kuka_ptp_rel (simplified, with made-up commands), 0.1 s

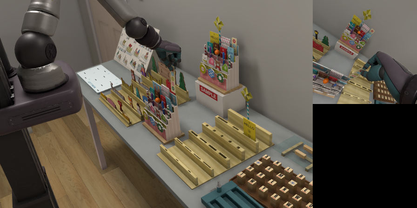R joints -48 44 -37 118 -32 -19 57, 527 132 331, 7 1 -100, 99 9 7, 0, tips 15 42 124, 17 54 126, 7 44 67, -10 41 59, -22 40 54. Torso joints 960. Base. Camera 81 -1037 917, 25 82 -51, 92 -36 -13

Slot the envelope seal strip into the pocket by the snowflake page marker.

PTP_REL {A1 -0.48, A2 0.35, A3 -0.23, A4 0.26, A5 0.61, A6 -0.36, A7 -0.14}
GRIP(0.2)
